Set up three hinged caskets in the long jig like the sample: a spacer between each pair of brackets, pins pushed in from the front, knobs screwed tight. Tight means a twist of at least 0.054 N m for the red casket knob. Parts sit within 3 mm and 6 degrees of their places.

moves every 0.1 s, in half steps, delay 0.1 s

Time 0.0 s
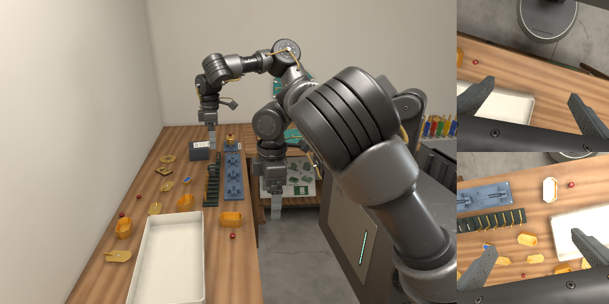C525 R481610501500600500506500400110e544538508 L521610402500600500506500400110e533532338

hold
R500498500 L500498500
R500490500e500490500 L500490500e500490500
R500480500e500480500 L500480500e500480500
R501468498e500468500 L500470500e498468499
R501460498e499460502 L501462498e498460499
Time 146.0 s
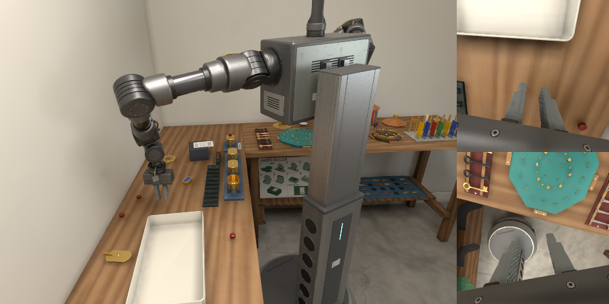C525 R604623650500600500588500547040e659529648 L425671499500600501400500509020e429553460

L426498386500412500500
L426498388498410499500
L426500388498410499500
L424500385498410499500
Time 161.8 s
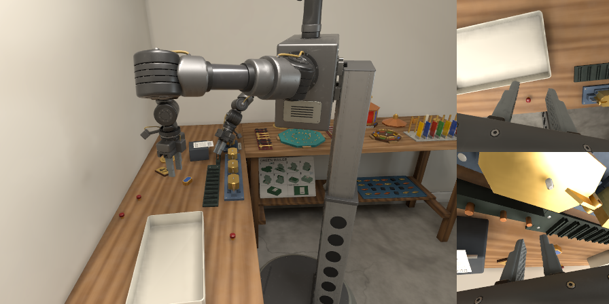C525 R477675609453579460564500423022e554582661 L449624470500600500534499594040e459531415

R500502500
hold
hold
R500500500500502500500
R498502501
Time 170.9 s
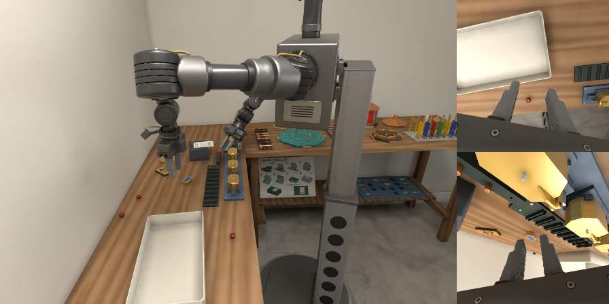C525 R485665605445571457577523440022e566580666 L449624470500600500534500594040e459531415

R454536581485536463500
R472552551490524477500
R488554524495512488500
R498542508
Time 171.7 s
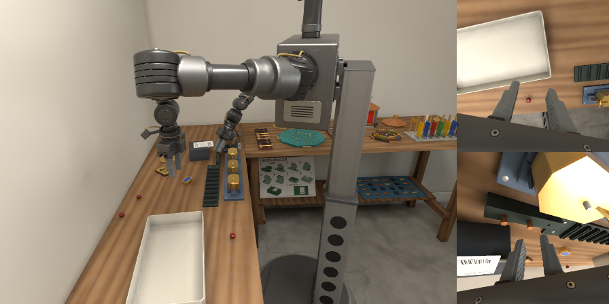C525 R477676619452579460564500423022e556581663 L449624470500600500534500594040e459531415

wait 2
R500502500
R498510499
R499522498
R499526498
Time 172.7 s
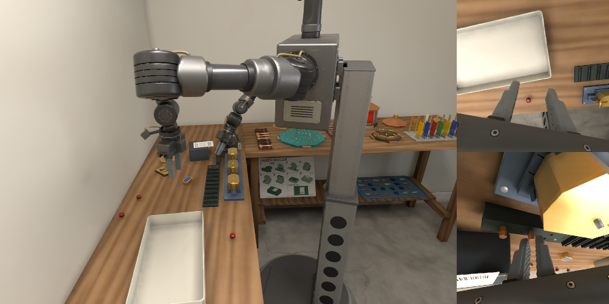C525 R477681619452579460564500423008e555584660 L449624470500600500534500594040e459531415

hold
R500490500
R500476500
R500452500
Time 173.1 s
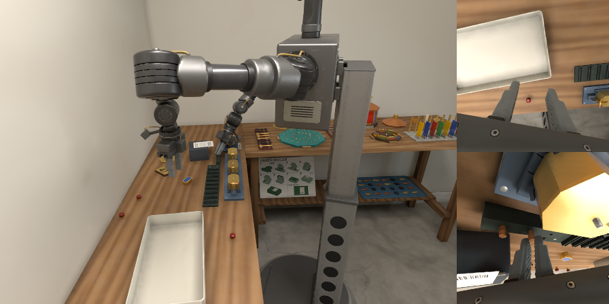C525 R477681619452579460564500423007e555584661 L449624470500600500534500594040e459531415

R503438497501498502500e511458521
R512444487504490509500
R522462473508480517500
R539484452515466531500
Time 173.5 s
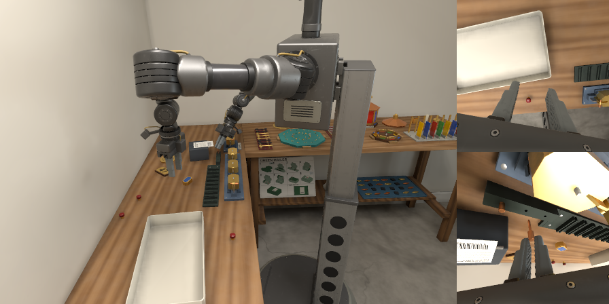C525 R477671618451578461565502424007e557578664 L449624470500600500534500594040e459531415

R550490436521454545500
R562496427527448555500
R566494420531446558500
R569496419534448560500
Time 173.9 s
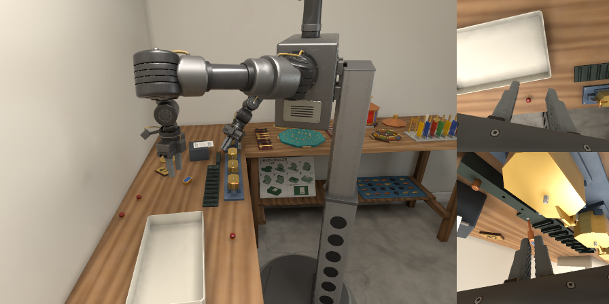C525 R487669606443569455580534450007e565580666 L449624470500600500534500594040e459531415

R567494418535450563500
R566496420537454563500e536544487
R568494421539456564500
R569494419543460565500
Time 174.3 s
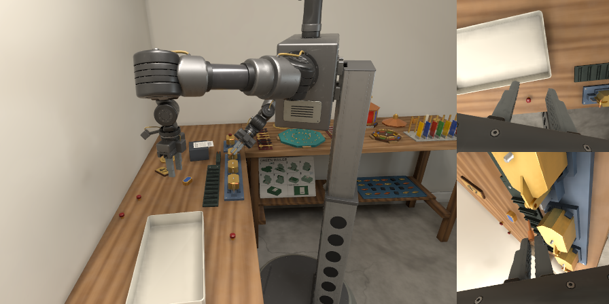C525 R500668591433555450568572487007e574587664 L449624470500600500534500594040e459531415

R566494420543464565500
R564496420545466567500
R559500422545470565500
R540512432541476558500e509566451
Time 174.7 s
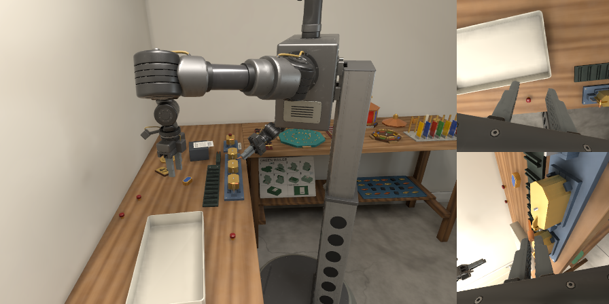C525 R512667576425539447532592522007e580598659 L449624470500600500534500594040e459531415

R516526444535482548500
R487540464523488533500
R470546480514494518500
R469536494
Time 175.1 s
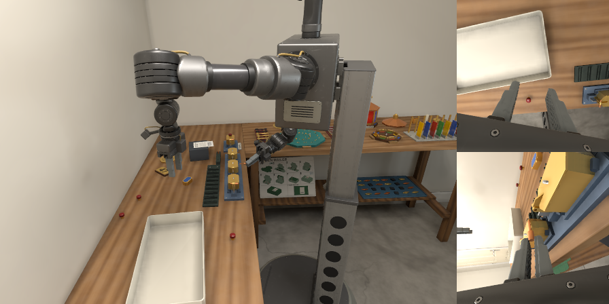C525 R515672566421528445502590543007e581609650 L449624470500600500534500594040e459531415

R480522499
hold
R496502499
R500500500
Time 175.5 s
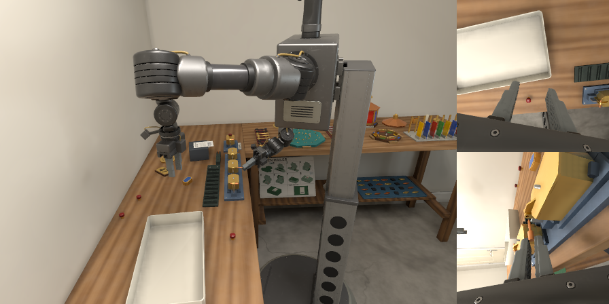C525 R511676566421527445500590544007e578613646 L449624470500600500534500594040e459531415

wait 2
R498500499
R494498500498500501500
R489498501
R487498501
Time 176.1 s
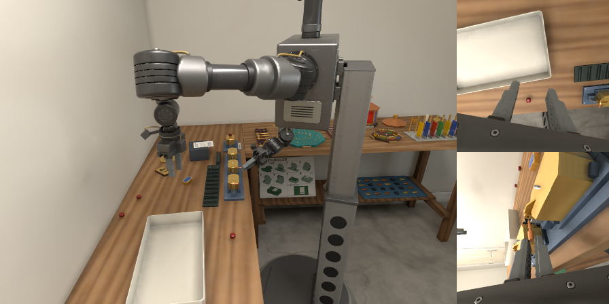C525 R511676566421527445501590544007e578613646 L449624470500600500534500594040e459531415

R487500501
R488500499
R487500501
R487500501
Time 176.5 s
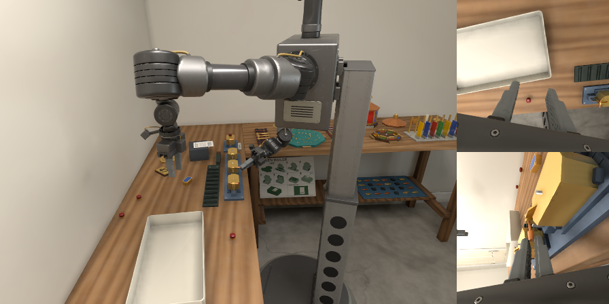C525 R508676566421526445500590543007e576613646 L449624470500600500534500594040e459531415

R487500501501500502500
R488500499501498504500
R486502498500498508500
R485502500499498510500
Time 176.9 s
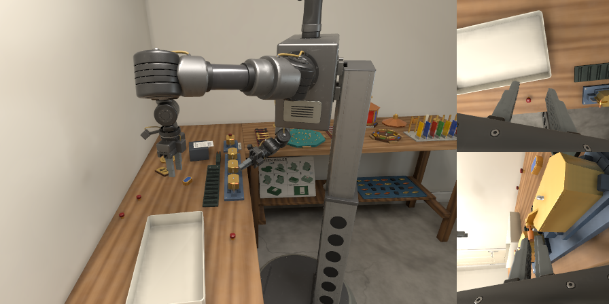C525 R506676566421526445499590544007e575613645 L449624470500600500534500594040e459531415

R490502499499500510500
R496500501
hold
hold
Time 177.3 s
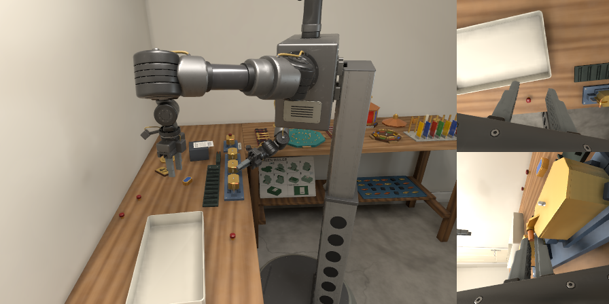C525 R504676566420521444493590543008e575615643 L449624470500600500534500594040e459531415

R500500500500500500510
R500500500500500500507
hold
hold
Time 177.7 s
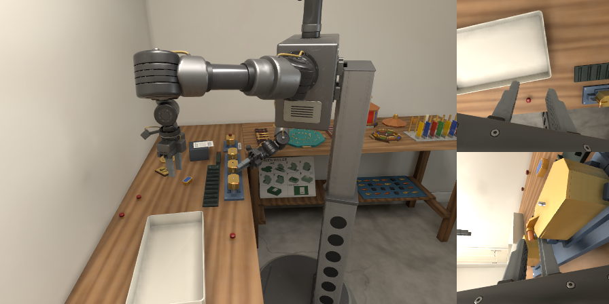C525 R504676566420521444493590543018e575615643 L449624470500600500534500594040e459531415

R504500499
R510500501
R516502500
R520502501
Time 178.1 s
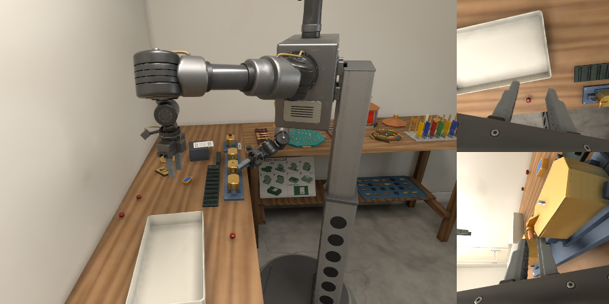C525 R504676566420521444493590543015e575615643 L449624470500600500534500594040e459531415

R536500503499500498500
R562496510494502492500
R576494526487508480500e544476528
R575488544474514464500
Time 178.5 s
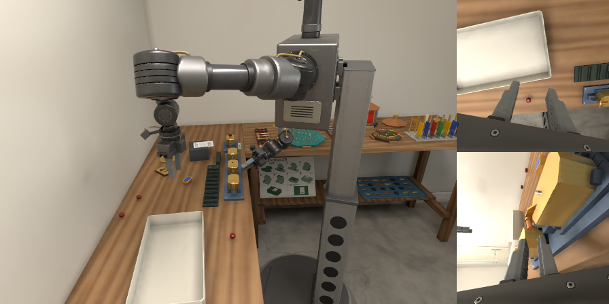C525 R511676567420522444495590542015e579614645 L449624470500600500534500594040e459531415

R549482564463522451507
R517480577455530443500
R478480583452536440500
R445478585452538440500
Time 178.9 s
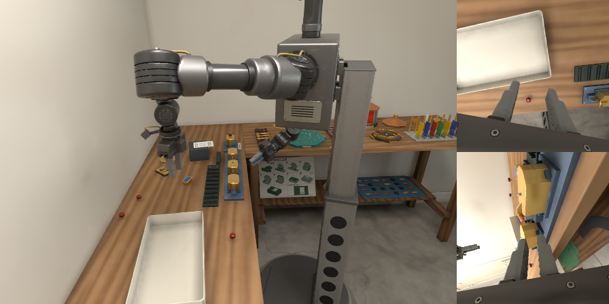C525 R521673577421533449526594521021e588605654 L449624470500600500534500594040e459531415

R428478585452542440500e475430547
R422476585453544440500
R420476587455548443500
R419476589456552445500
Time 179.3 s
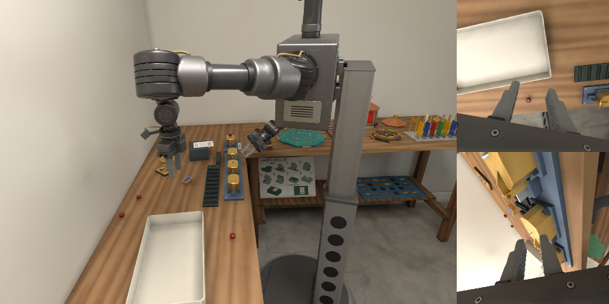C525 R510669593424549457561577481022e585592663 L449624470500600500534500594040e459531415

R422478587458554448500
R422476587458558448500
R422480585459560450500e451452514
R422482587461564453500
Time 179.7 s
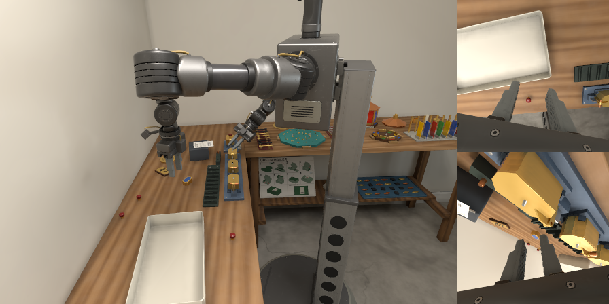C525 R497665608430562465569548446022e579581667 L449624470500600500534500594040e459531415

R427500582466562456500
R436524572471558461500
R451548555478546472500
R468562535486530482500
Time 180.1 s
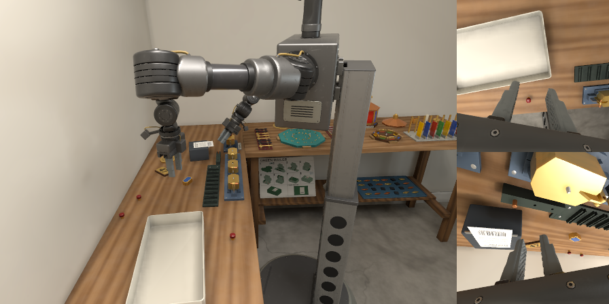C525 R482664624438574475550513414022e569576668 L449624470500600500534500594040e459531415

R487558517494514492500
R497542505499506498500
R502522501
hold
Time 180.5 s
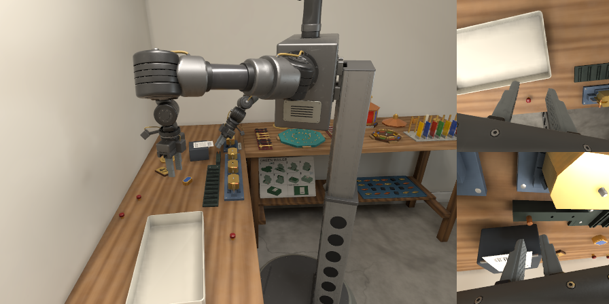C525 R477675630442579479534500406022e563582664 L449624470500600500534500594040e459531415

hold
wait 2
R500500500
R500502500
R498512499
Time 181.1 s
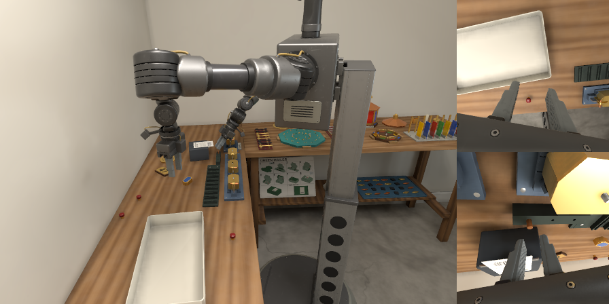C525 R477676630442579480534500406022e563582664 L449624470500600500534500594040e459531415

R500522500
R500528500e490512491
R500526500498500499478
hold
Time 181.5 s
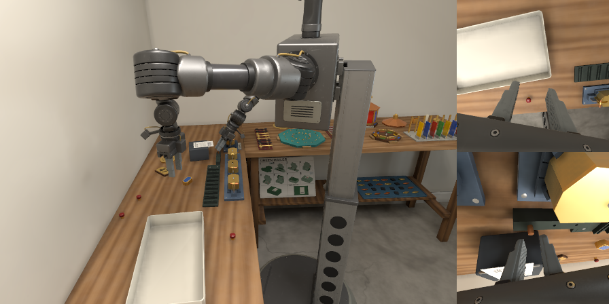C525 R477679630442579480534500406022e562584663 L449624470500600500534500594040e459531415

R500506500500500500500
R500500500
hold
hold
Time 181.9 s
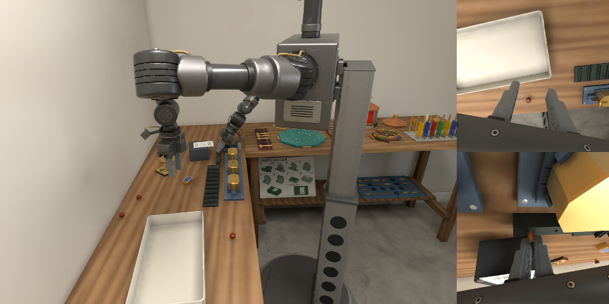C525 R476681630442579479534500406007e561585662 L449624470500600500534500594040e459531415

R500498500
R500490500
R500478500
R500452500
R502430499499496502500
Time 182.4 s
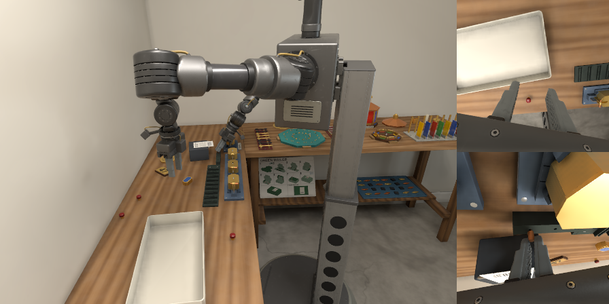C525 R476680630442579479534500406007e562584663 L449624470500600500534500594040e459531415

R508428494505488505500
R519444490510480511500
R534468480517464521500
R548484473524450529500e546490514
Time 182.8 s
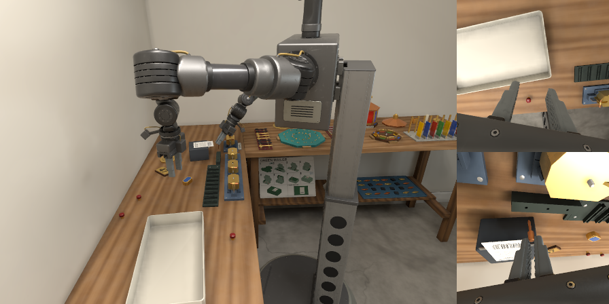C525 R478668629441578478540504408007e566578667 L449624470500600500534500594040e459531415

R558494468532440537500e551496511
R562496467535438542500
R565496463538440545500
R565494463539440547500
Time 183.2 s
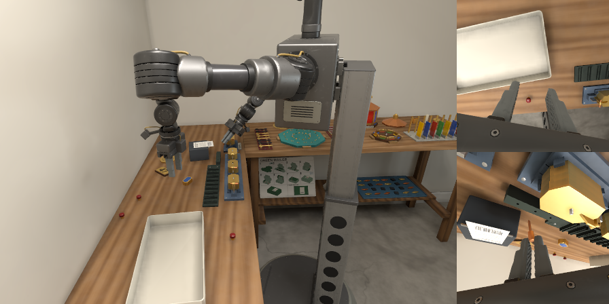C525 R486665624435570471562526426007e575576669 L449624470500600500534500594040e459531415

R565496463541444550500
R563494465542444552500
R565496465544448553500
R563494465546452555500
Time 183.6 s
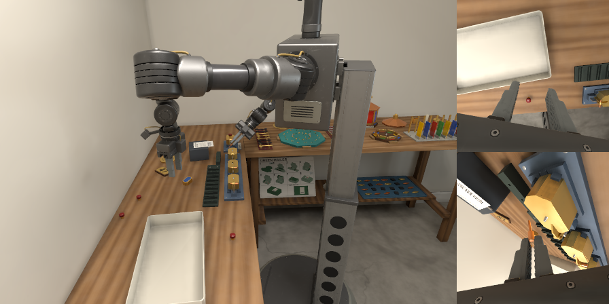C525 R500665617428556460569566469007e585578669 L449624470500600500534500594040e459531415

R565496463546454555500e527516492
R563496463547458558500e519520490
R557502465547460558500
R544514466545464559500
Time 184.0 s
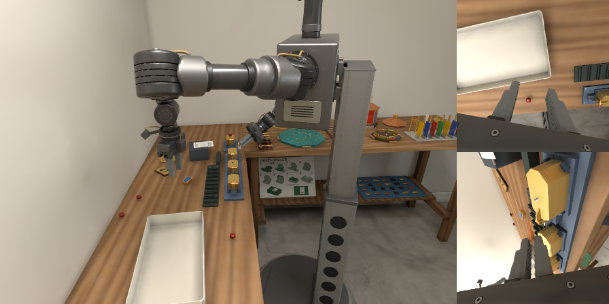C525 R511664611424544453548588505007e590581668 L449624470500600500534500594040e459531415

R520530472540470552500
R496546476532478543500
R473550485522486526500
R463550490511494513500
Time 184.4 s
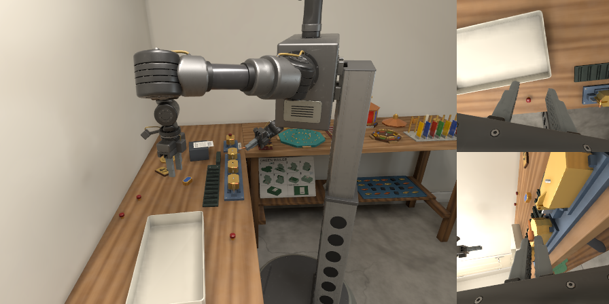C525 R517667605421530446510592537007e589590663 L449624470500600500534500594040e459531415

R468534498
R480522499502500501500
hold
R498502501500500500500
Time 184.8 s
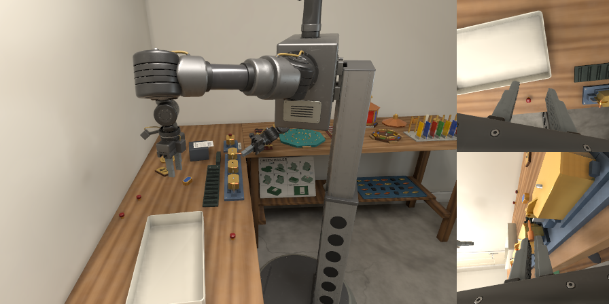C525 R512675603421527445500590544007e585598659 L449624470500600500534500594040e459531415

hold
R500500500
hold
R498500499
R494500500
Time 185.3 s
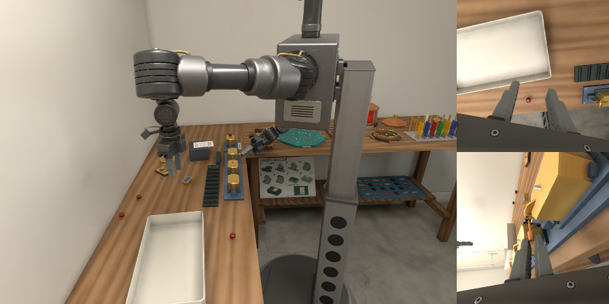C525 R511676604421527445500590544007e584598658 L449624470500600500534500594040e459531415

R490498499
R488498499
R487500501
R487500501
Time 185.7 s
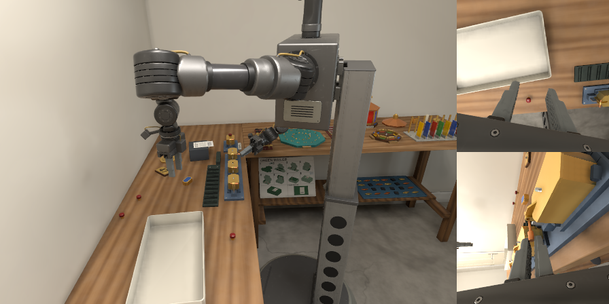C525 R509676603421527445500590544007e584598658 L449624470500600500534500594040e459531415

R487500501
R486500498
R485500500499500502500
R487502501499500504500
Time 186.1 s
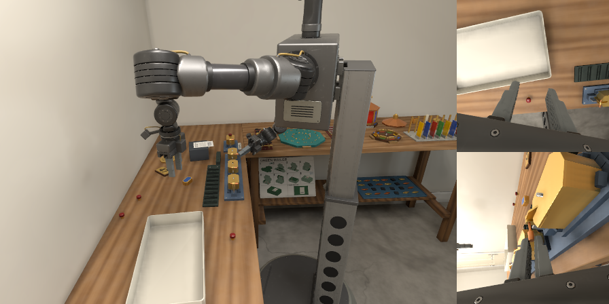C525 R507676604421527445500590544007e582599658 L449624470500600500534500594040e459531415

R487502501500498508500
R488502499499498510500
R490502499499498510500
R494500498500500506500
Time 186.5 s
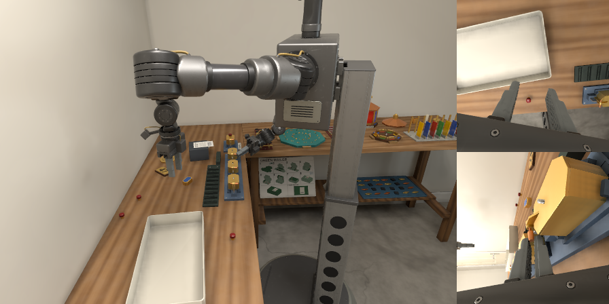C525 R505676604421524444496590543007e581601656 L449624470500600500534500594040e459531415

hold
R500500500
hold
R500500500500500500510
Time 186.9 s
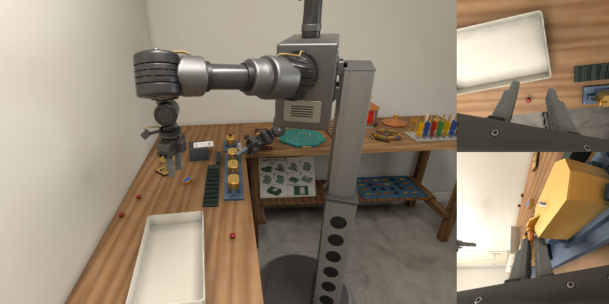C525 R504676603420521444493590544007e581602655 L449624470500600500534500594040e459531415

R500500500500500500508
hold
hold
L500500500500500500497
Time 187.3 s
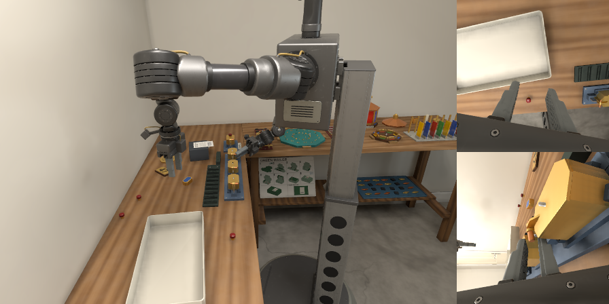C525 R504676604420521444493590544015e581602655 L449624470500600500534500594040e459531415

R506500500 L502504499500496500500
R512502501 L507508498500492500500
R518502501 L522524495500476500500
R521500499 L539544492500456500500
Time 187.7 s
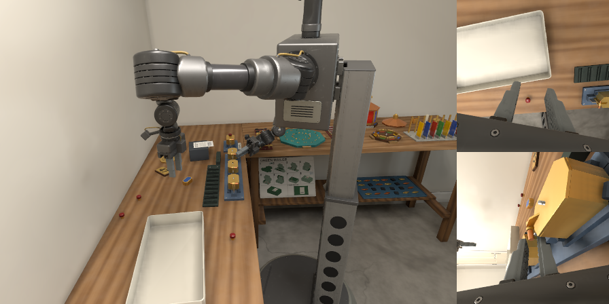C525 R504676604420521444493590544015e582602655 L449624470500600500532500595037e459531415

R523498500 L557566488500436500500
R523498500 L568580487500422500500
R516494502503500497500e501484513 L572586484500414500500
R505486505506500491525 L575590482500410500500
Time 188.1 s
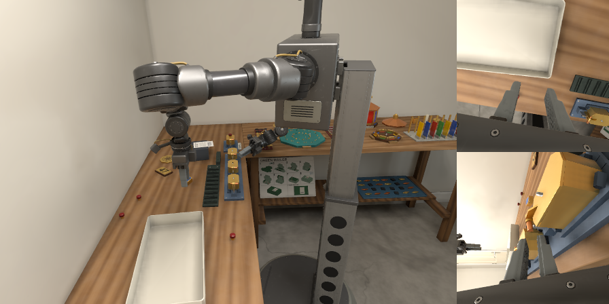C525 R509676604420521444493590544015e584602656 L459635468500600500496500600037e459539414

R493466519518500480500 L575590482500410500500e500566500
R491446529529498468500 L576590485500410500500
R490426537540496457500 L576588485500410500500
R491416541544494449500 L577588483500410500500
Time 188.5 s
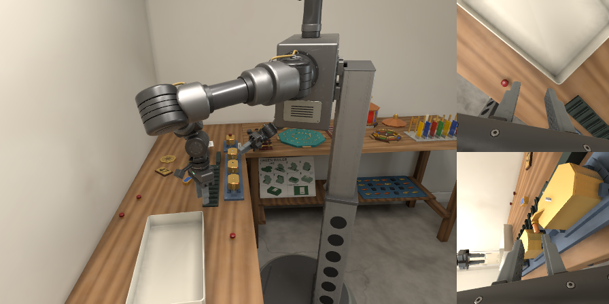C525 R508671606423535447503585552034e583590663 L472652465500600500442500581037e459552414

R493408542547492446500 L575588482502412501500
R495406544547490446500 L575588482502412501500e521580497
R496404547547488446500 L568580485500420500500
R495404550548488444500e417396508 L557568488500430500500
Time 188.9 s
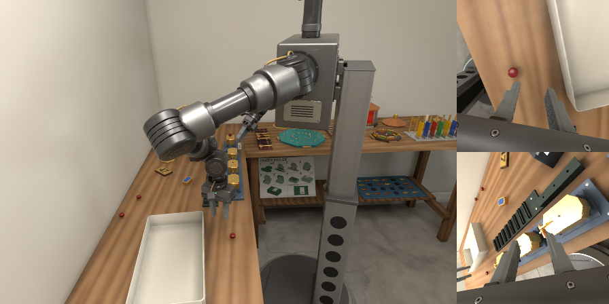C525 R507657613439567458523566572040e584564673 L485667462500600500410500543037e462568414

R494402554546490444500e384392495 L537550493500452500500
R494400556546490444500 L522538493500472500500
R495406552543492445500 L509526496
R495414544538492450500 L504518499502496501500
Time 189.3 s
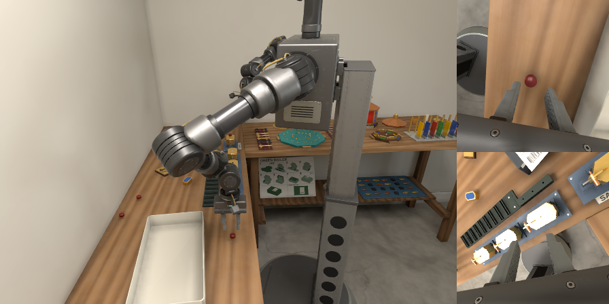C525 R507637623474595481534528590040e567545673 L495680460500600499400500502037e465578414

R496438530526496463500 L499510502
R499460518516498477500
R502484509
hold
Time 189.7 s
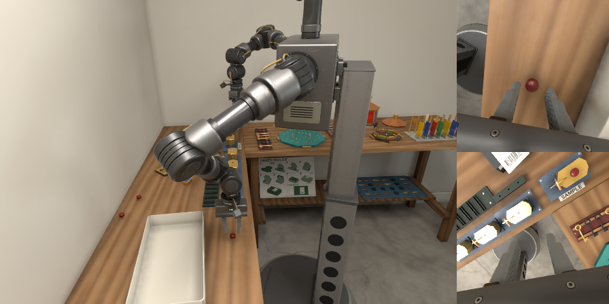C525 R506624630498600499534502594040e550532667 L495682460499600500400499500037e466580413

hold
hold
hold
hold
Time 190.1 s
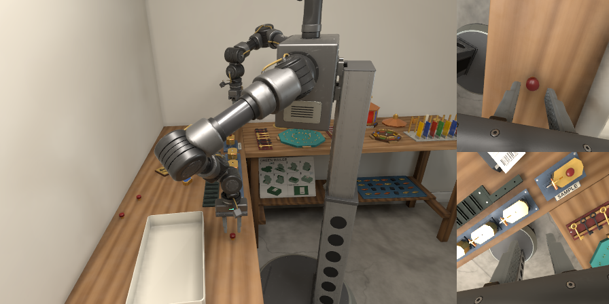C525 R507624630500600500534500594040e549531666 L496682460499600500400499500037e466579413

hold
L500502500
L501516498
L501530498
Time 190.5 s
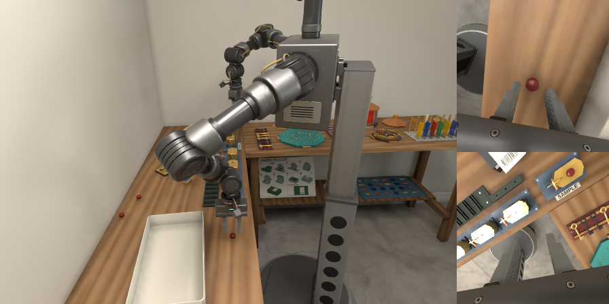C525 R506624630500600500534500594040e549531666 L496682460499600500400499500037e466579413

L501534498
L502530501501502498463
L500518500
hold
